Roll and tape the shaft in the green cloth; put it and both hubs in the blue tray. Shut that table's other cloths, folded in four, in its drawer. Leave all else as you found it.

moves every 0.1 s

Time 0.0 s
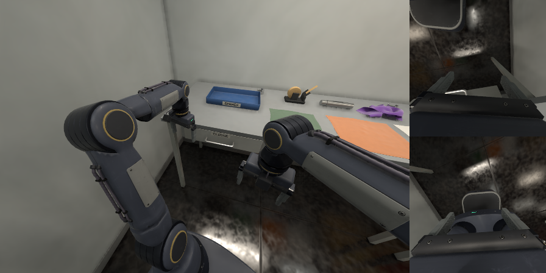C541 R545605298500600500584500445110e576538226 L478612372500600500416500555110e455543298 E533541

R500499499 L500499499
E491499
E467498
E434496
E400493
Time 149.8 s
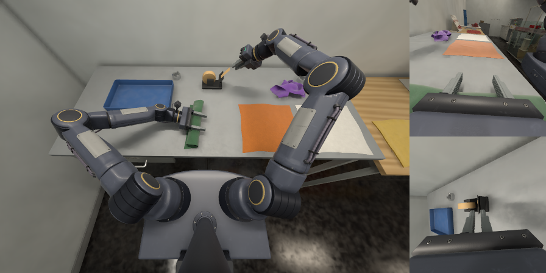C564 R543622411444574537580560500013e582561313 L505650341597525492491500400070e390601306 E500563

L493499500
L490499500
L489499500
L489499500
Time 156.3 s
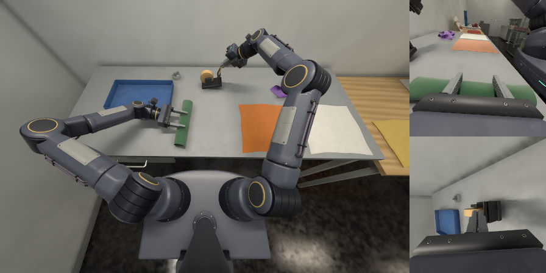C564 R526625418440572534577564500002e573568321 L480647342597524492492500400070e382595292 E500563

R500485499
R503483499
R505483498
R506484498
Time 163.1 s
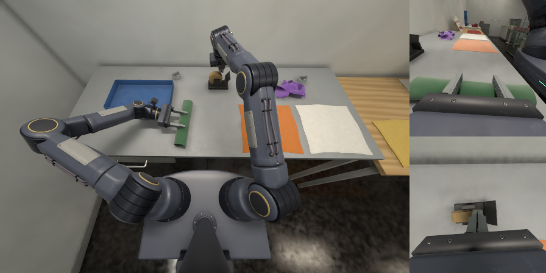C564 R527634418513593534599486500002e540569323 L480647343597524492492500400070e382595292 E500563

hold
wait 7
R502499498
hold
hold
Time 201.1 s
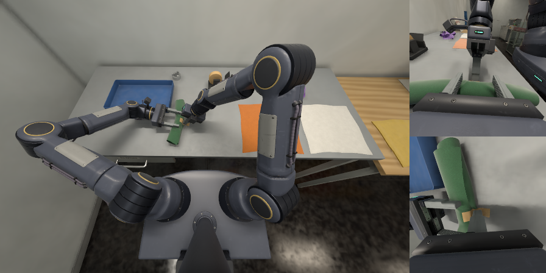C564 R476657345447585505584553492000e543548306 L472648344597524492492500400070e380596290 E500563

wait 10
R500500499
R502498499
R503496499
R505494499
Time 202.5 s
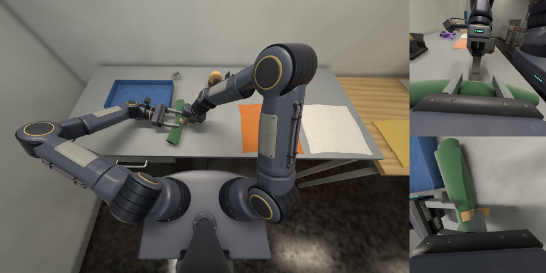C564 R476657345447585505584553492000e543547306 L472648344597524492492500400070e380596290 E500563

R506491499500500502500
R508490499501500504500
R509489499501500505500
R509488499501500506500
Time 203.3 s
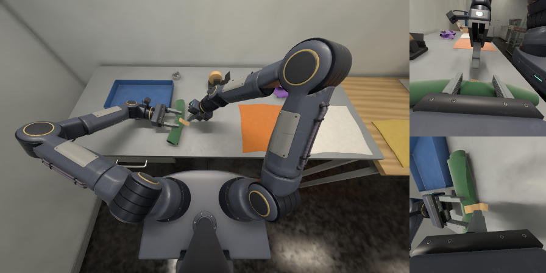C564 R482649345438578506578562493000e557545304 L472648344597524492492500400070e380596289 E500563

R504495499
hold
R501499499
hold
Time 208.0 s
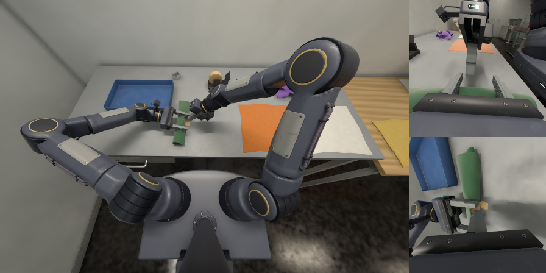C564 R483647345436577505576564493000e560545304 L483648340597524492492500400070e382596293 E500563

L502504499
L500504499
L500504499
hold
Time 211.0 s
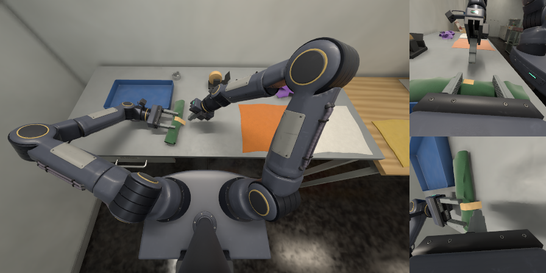C564 R483647345436577505576564493000e559545304 L467647341597524491491501400070e379594286 E500563

L490500501
L492501500
L495501500
hold
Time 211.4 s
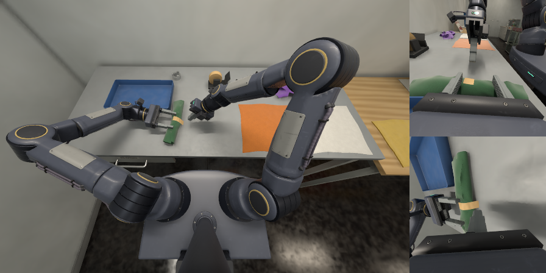C564 R483647345436577506576564493000e559545304 L465647342597524491491500400070e379594286 E500563

hold
hold
L498501499
hold
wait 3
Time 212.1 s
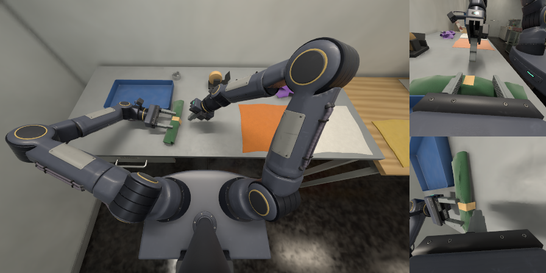C564 R483647345436577505576564493000e559545304 L464647342597524492491500400070e379594285 E500563

hold
hold
R499502499500500499500
R496505498500500497500
R492508498500500495500
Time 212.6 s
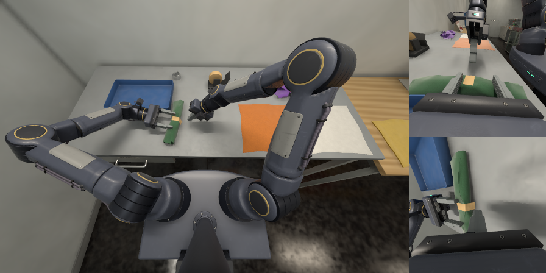C564 R482648345438578505578562493000e557545304 L464647342597524492492500400070e378593285 E500563

R490510497500500494500
R490512497499500493500
R490511498499500493500
R491508498500500495500
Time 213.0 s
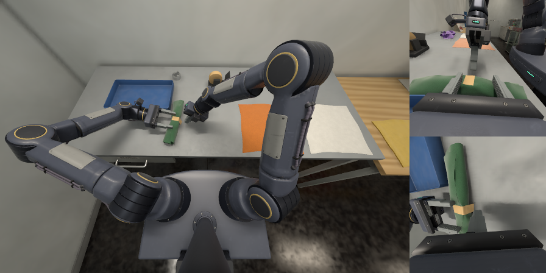C564 R478653344445584504583555492000e547545304 L464647342597524492491500400070e379593285 E500563

R493505499
R494503500
R494502500500500500500
R494502499
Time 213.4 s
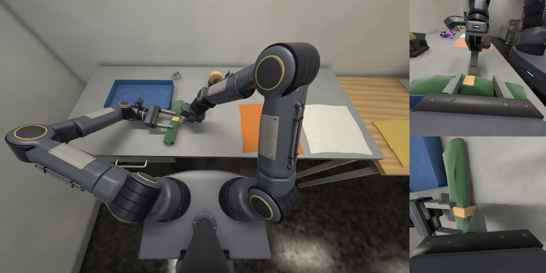C564 R475655344447585505584553492000e543546304 L464647342597524492491500400070e379593285 E500563

R495501499
R496500500
R497499500
R497500499
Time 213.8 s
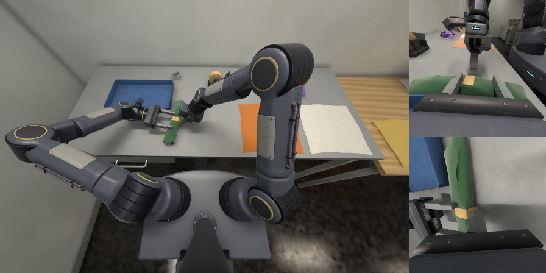C564 R473656344447585505584553492000e541547305 L464647342597524492491500400070e379593285 E500563

R497500499
R496500499
R497499500
hold
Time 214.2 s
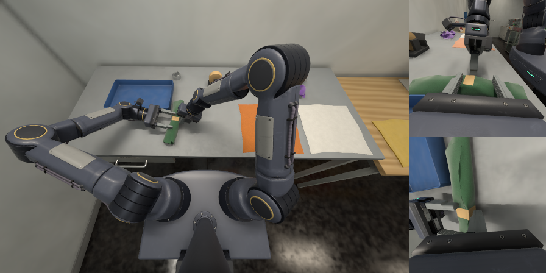C564 R471656344447585505584553492000e540547305 L464647342597524492491500400070e379593285 E500563

hold
R501500499
hold
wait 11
R503499499
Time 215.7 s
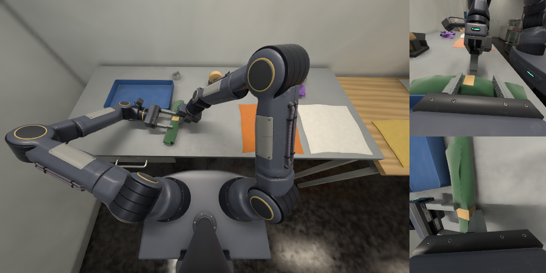C564 R471656344447585505584553492000e540548305 L464647342597524492491500400070e379593285 E500563

R504500499
R505501499
R505502498
R503503499
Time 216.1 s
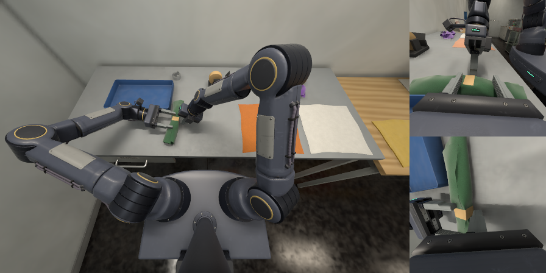C564 R473657344447585505584553492000e541548305 L464647342597524492491500400070e379593285 E500563

R501504499
R499504499
R499502499
R498501500
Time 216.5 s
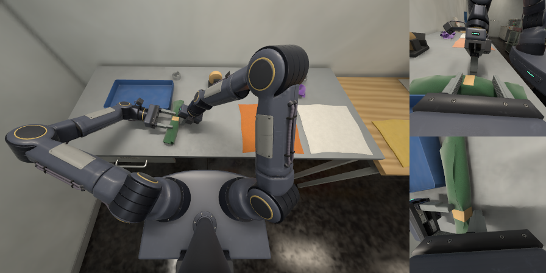C564 R472658344447585505584553492000e540549307 L464647342597524492491500400070e379593285 E500563

R497500500
R496499499
R497499499
hold
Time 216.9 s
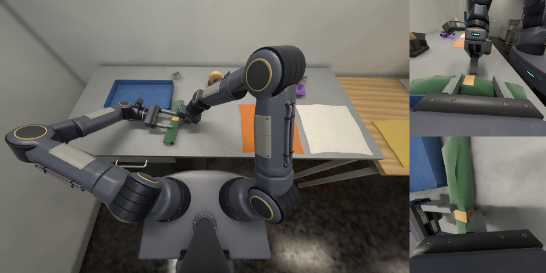C564 R470658344447585505585553492000e539549307 L464647342597524492492500400070e379593285 E500563

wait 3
R500499499
hold
hold
R501499500
hold
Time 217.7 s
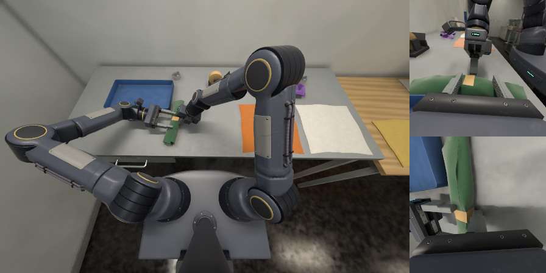C564 R470658344447585505584553492000e539549307 L464647342597524492492500400070e379593285 E500563

hold
hold
hold
hold
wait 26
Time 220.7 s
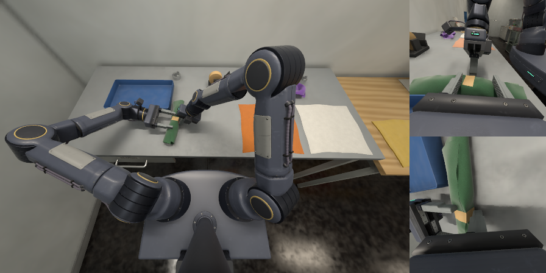C564 R470658344447585505584553492000e539549307 L464647342597524492492500400070e379593285 E500563

hold
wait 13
R500499499
R499498499
R498498499
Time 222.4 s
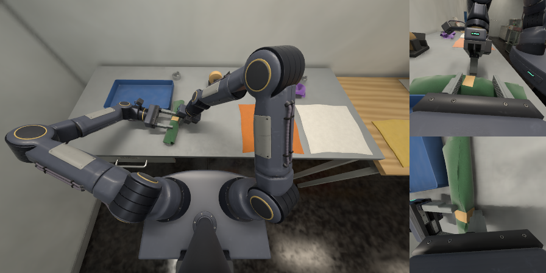C564 R470658344447585505584553492000e539549306 L464647342597524492492500400070e379593285 E500563

R498498500
R498498500
R498497500
R498498499
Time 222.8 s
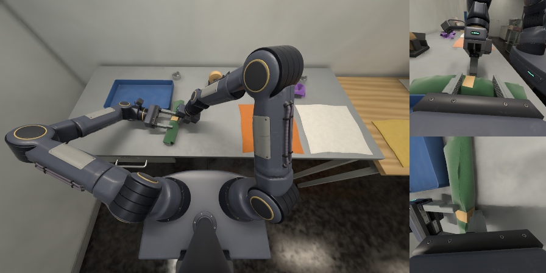C564 R469657344448585504585553492000e538549306 L464647342597524492492500400070e379593285 E500563

hold
R499499499
hold
hold
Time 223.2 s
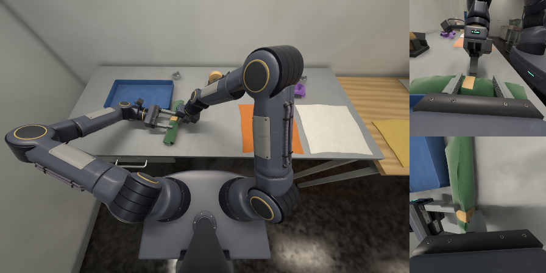C564 R469657344447585505585553492000e538549306 L464647342597524492492500400070e379593285 E500563

hold
R502499499
R505498499
R508498498
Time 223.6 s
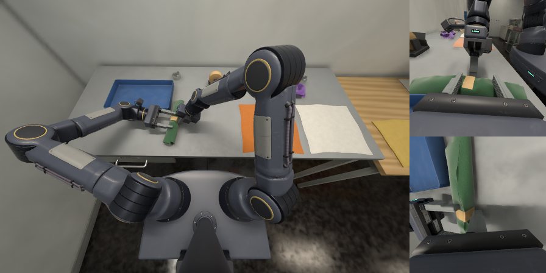C564 R470657344447585505585553492000e539548306 L464647342597524492492500400070e379593285 E500563

R509497498
R507496499500500501500
R504496499500500503500
R502496499500500505500
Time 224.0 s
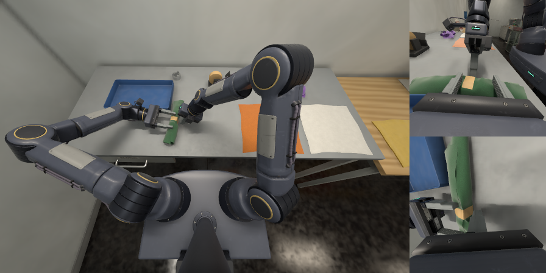C564 R472656344445583505583555492000e542548306 L464647342597524492492500400070e379593285 E500563

R502494499501500507500e516503506
R501492499501500508500e521504508
R500491499501500509500e527507511
R500491500501500511500e531511513
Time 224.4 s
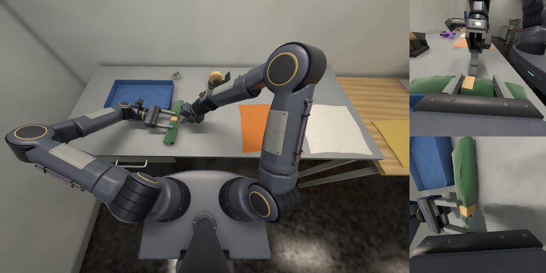C564 R472653344435576506576565493000e551550309 L464648342597524492492500400070e379594285 E500563

R499491499501500511500e531513512
R499492499501500510500
R499492499501500509500
R500494499501500507500
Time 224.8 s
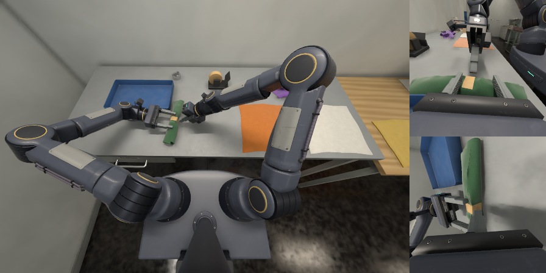C564 R471650344426567507566575494000e563555314 L464647342597524492492500400070e379593285 E500563

R500496500501500505500
R499498500
R497500499
R496501499
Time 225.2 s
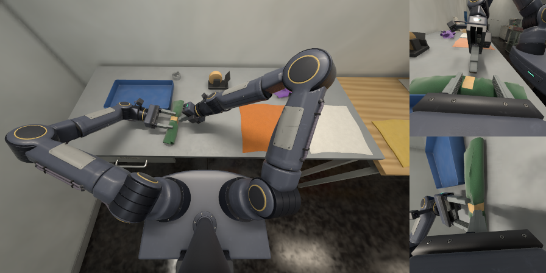C564 R470649344424564507564577494000e567557315 L464647342597524492492500400070e379593285 E500563

R497501500
R497501500
R497502499
R497502499
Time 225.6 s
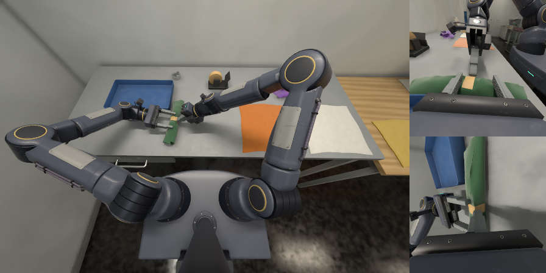C564 R469650344424564507564577494000e565558316 L464647342597524492492500400070e379593285 E500563

R497501500
R497501499
R497502499
R497502499
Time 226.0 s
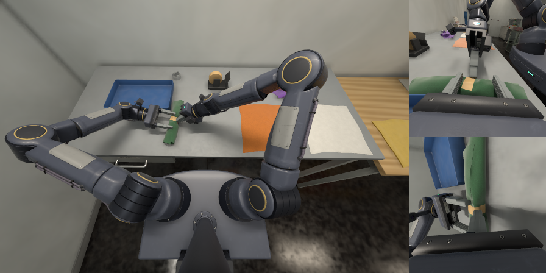C564 R467651345424564507564577494000e564559317 L464647342597524492492500400070e379593285 E500563

R497501500
hold
hold
hold
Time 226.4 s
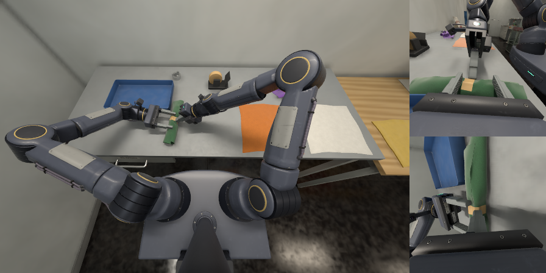C564 R466651345424564507564577494000e564560318 L464648342597524492492500400070e379593285 E500563

hold
hold
hold
hold
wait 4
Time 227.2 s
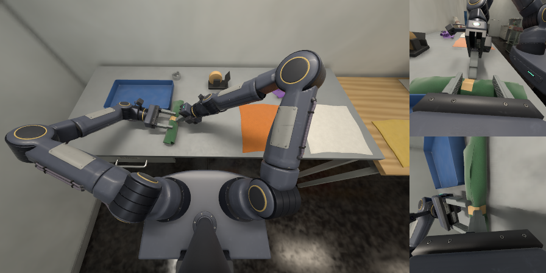C564 R466651345424564507564577494000e564560318 L464648342597524492492500400070e379593285 E500563

hold
hold
hold
hold
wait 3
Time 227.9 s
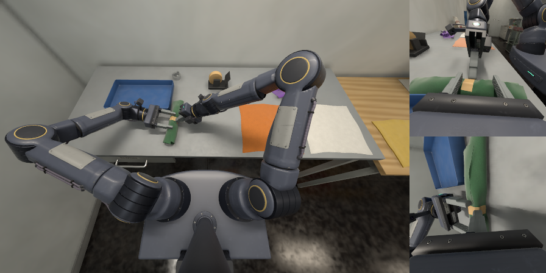C564 R466651345424564507564577494000e564560318 L464648342597524492492500400070e379593285 E500563

R503498499
R505497498
R508496498
R508495498
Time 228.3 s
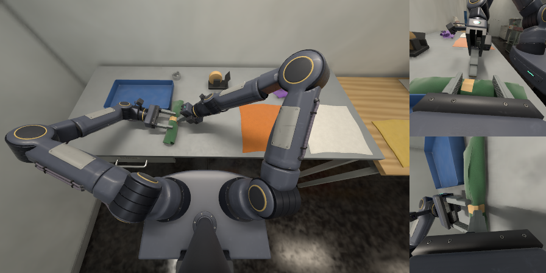C564 R468650344424564507564577494000e565559317 L464648342597524492492500400070e379593285 E500563

R509495499
R510495499
R514494500
R519493500500500499500
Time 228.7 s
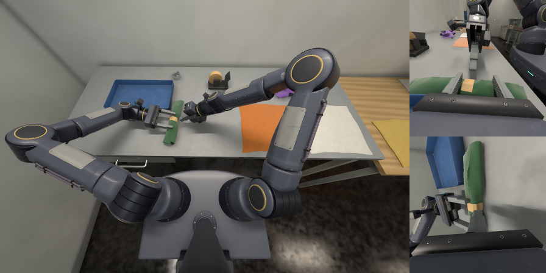C564 R473648345424564507564577494000e568557315 L464648342597524492492500400070e379593285 E500563

R525492500
R529490500
R532490501500500499500
R531490501
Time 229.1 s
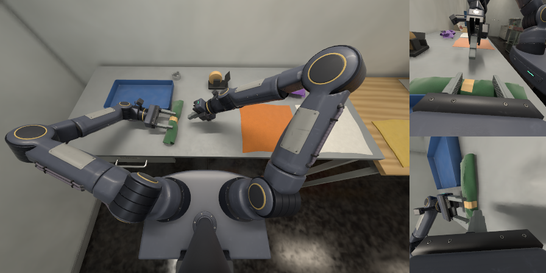C564 R485645345425566507565575494000e573552308 L464648342597524492492500400070e379593285 E500563

R530490501499499498500
R527491500
R521492500500500499500
R514496500
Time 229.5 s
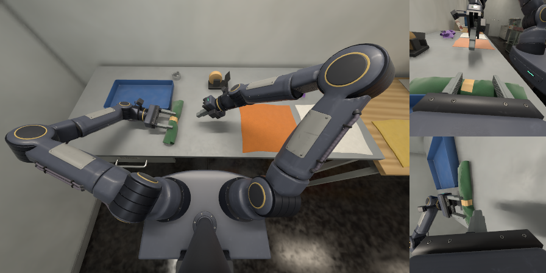C564 R495641346426567507567574494000e577548302 L464648342597524492492500400070e378593285 E500563

R506498500
hold
hold
hold
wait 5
